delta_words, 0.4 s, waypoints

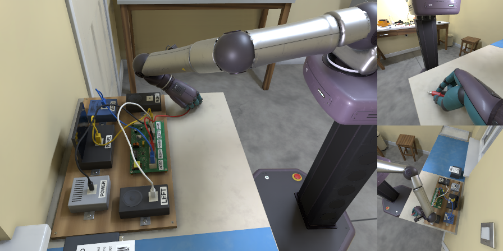R 52 642 835, 40 80 45, 74 0 -67, 0, tips 16 35 124, 16 57 126, 6 44 65, -10 40 58, -22 41 52. Base. Camera 656, 2 68 74, 100 -3 0

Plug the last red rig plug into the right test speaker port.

R right 27 up 19 away 3 tipnear 1 cw 1 tipleft 4t501511496i502488496m500501498r500501499l500501499 B500500500
